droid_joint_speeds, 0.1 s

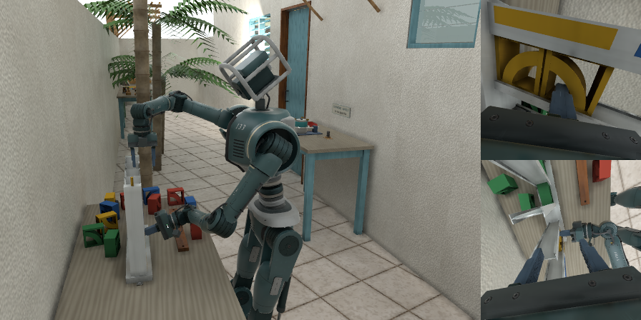R joints 110 34 -101 96 -73 88 149, 470 -134 427, 0 1 -100, -100 -1 0, 64. L joints 35 1 -88 74 -39 -75 8, 497 -70 152, 95 0 -30, 30 -1 95, 0. Torso joints 492. Base. Camera 492 1413 865, -25 -93 -27, -96 26 0

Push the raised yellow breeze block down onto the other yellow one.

[0.04, 0.84, -0.10, 0.71, -0.20, 0.03, -0.16, 0.42, -0.07, -0.01, -0.04, -0.06, -0.07, 0.01, 0.08, 1.00, 0.001, 0.000, 0.000, 0.00]
